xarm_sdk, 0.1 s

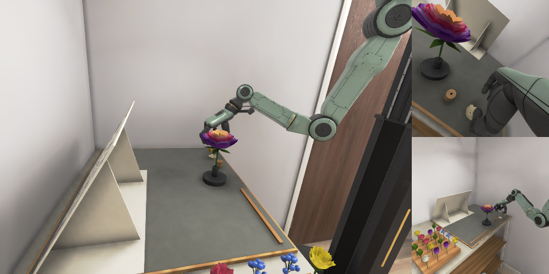R 619 -8 86, 0 0 -100, 91 41 0, 26, tips 22 25 129, 22 88 130, 8 52 89, -13 49 80. Base. Camera 577 836 391, 9 -95 -31, -99 -13 9
arm.set_servo_cartesian([618.7, -7.8, 86.2, 180.0, -0.2, 114.4])
arm.set_gripper_position(194)
arm.move_thumb(22.1, 24.6, 128.6)
arm.move_index(22.1, 87.8, 130.2)
arm.move_middle(8.2, 52.3, 89.1)
arm.move_ring(-13.4, 48.5, 79.7)
base.move(0.0, 0.0, 0.0)

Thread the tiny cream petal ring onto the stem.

arm.set_servo_cartesian([619.4, -20.5, 60.1, 180.0, -0.2, 114.4])
arm.set_gripper_position(198)
arm.move_thumb(22.2, 24.2, 129.1)
arm.move_index(22.4, 88.3, 130.3)
arm.move_middle(8.2, 52.3, 89.3)
arm.move_ring(-13.4, 48.6, 79.3)
